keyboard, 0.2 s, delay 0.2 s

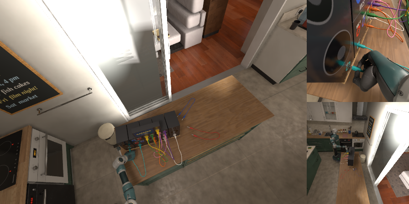R -405 1306 290, -33 85 42, 93 24 27, 1, tips 18 35 105, 19 57 108, 7 45 63, -10 43 56, -22 42 51. Base. Camera 2213, -12 84 53, 99 14 0

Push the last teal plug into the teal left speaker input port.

> w3 e1 x1
